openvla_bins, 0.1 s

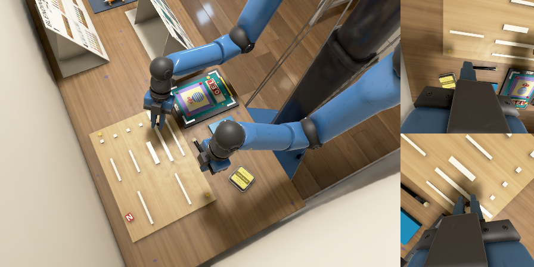R -151 -33 1043, -15 73 66, -98 -22 2, 17. L 16 106 922, -25 45 86, -41 -85 32, 0. Base. Camera 1022, 6 -39 -92

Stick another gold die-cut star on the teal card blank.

146 121 131 130 123 117 33 128 128 128 128 128 128 1 128 128 128
